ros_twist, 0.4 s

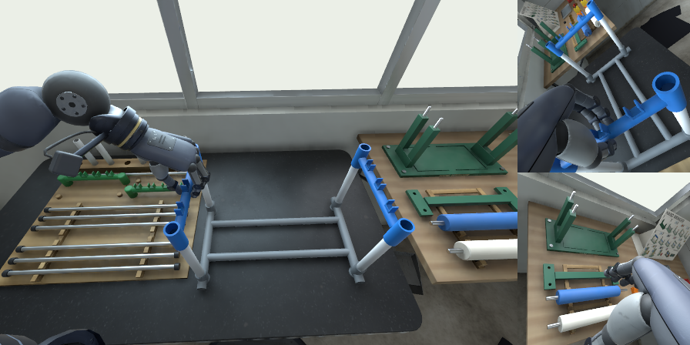R 381 -440 343, 0 0 -100, 88 -48 0, 96, tips 15 -12 123, 21 106 124, 4 106 125, -13 107 122, -28 104 102. L 377 179 256, 0 0 -100, -13 99 0, 14, tips 14 -32 124, 24 -61 125, 6 -61 125, -10 -42 56, -22 -42 51. Base. Head 6 49. Camera 128 8 610, 66 6 -75, 10 -100 0

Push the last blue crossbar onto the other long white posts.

right_twist: {linear: {x: 0.000, y: 0.000, z: 0.000}, angular: {x: 0.00, y: 0.00, z: 0.00}}
right_gripper: {position: 0.096}
right_thumb: {thumb_x: 0.000, thumb_y: 0.000, thumb_z: 0.000}
right_index: {index_x: 0.000, index_y: 0.000, index_z: 0.000}
right_middle: {middle_x: 0.000, middle_y: 0.000, middle_z: 0.000}
right_ring: {ring_x: 0.000, ring_y: 0.000, ring_z: 0.000}
right_little: {little_x: 0.000, little_y: 0.000, little_z: 0.000}
left_twist: {linear: {x: -0.002, y: -0.001, z: -0.027}, angular: {x: 0.00, y: 0.00, z: 0.00}}
left_gripper: {position: 0.001}
left_thumb: {thumb_x: 0.000, thumb_y: 0.000, thumb_z: 0.000}
left_index: {index_x: 0.000, index_y: 0.000, index_z: 0.000}
left_middle: {middle_x: 0.000, middle_y: 0.000, middle_z: 0.000}
left_ring: {ring_x: 0.000, ring_y: 0.000, ring_z: 0.000}
left_little: {little_x: 0.000, little_y: 0.000, little_z: 0.000}
cmd_vel: {linear: {x: 0.000, y: 0.000}, angular: {z: 0.000}}
head: {pan: 0.00, tilt: 0.00}
